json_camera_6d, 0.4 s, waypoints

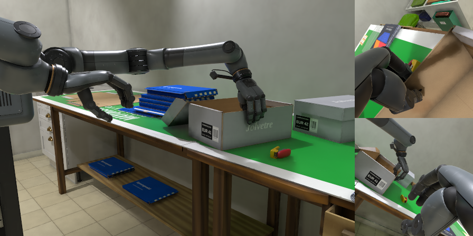R -145 -21 680, 50 73 47, 69 -66 29, 35, tips 17 21 123, 26 73 124, 6 73 124, -15 73 121. L 241 4 959, 13 96 25, -29 -20 93, 0, tips 17 -40 122, 24 -53 124, 6 -51 123, -13 -49 119. Camera 1157, -1 -98 -21
{"right": {"position": [-0.145, -0.021, 0.680], "rotation": [-0.522, -0.179, 0.834, 0.691, -0.662, 0.290], "gripper": 0.035, "thumb": [0.017, 0.021, 0.123], "index": [0.026, 0.073, 0.124], "middle": [0.006, 0.073, 0.124], "ring": [-0.015, 0.073, 0.121]}, "left": {"position": [0.241, 0.004, 0.959], "rotation": [-0.947, 0.194, -0.257, -0.295, -0.200, 0.934], "gripper": 0.000, "thumb": [0.017, -0.040, 0.122], "index": [0.024, -0.053, 0.124], "middle": [0.006, -0.051, 0.123], "ring": [-0.013, -0.049, 0.119]}}

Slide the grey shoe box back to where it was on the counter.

{"right": {"position": [-0.146, -0.020, 0.679], "rotation": [-0.524, -0.181, 0.832, 0.693, -0.659, 0.292], "gripper": 0.035, "thumb": [0.017, 0.021, 0.123], "index": [0.026, 0.073, 0.124], "middle": [0.006, 0.073, 0.124], "ring": [-0.015, 0.073, 0.121]}, "left": {"position": [0.255, 0.002, 0.963], "rotation": [-0.950, 0.199, -0.242, -0.282, -0.208, 0.937], "gripper": 0.000, "thumb": [0.017, -0.038, 0.123], "index": [0.024, -0.054, 0.124], "middle": [0.006, -0.052, 0.124], "ring": [-0.013, -0.050, 0.118]}}
